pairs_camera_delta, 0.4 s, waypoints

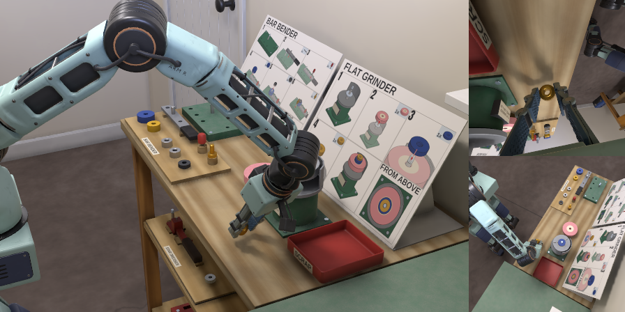R 21 144 1347, -33 52 79, -80 29 -52, 32. Base. Camera 798, -2 -89 -46

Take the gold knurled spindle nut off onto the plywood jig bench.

position x=-4 y=+10 z=-2 rotation rx=+10.8 ry=+6.0 rz=+10.0 grip=-9 | base forward=+0 left=+0 turn_left=+0.0
